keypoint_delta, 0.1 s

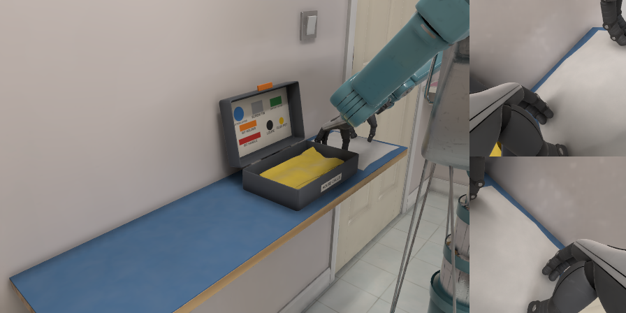R 431 471 1294, 0 100 0, -70 0 72, 46, tips 15 17 124, 21 77 126, 4 77 126. L 300 471 1154, 0 100 0, 70 0 -72, 46, tips 15 -16 125, 21 -77 125, 4 -77 125. Base. Camera 488, -1 38 92, 100 3 0

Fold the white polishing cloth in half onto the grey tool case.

R500506500503500497497500503t500500500i500500500m500500500 L499505500504500498497500505t500500500i500500500m500500500
